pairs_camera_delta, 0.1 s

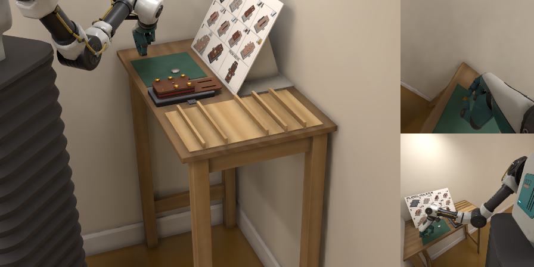R -192 -258 2115, 4 87 50, -32 -46 83, 2, tips 17 34 106, 18 57 108, 7 44 67, -10 41 60, -22 41 54. Base. Camera 851, -4 -87 -50

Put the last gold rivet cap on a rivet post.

position x=+11 y=-3 z=-43 rotation rx=+0.0 ry=+2.4 rz=+1.5 grip=-1 thumb thumb_x=+0 thumb_y=+2 thumb_z=-1 index index_x=+0 index_y=-2 index_z=-2 middle middle_x=+0 middle_y=+0 middle_z=+0 ring ring_x=+0 ring_y=+1 ring_z=-1 little little_x=+1 little_y=+0 little_z=+0 | base forward=+0 left=+0 turn_left=+0.0
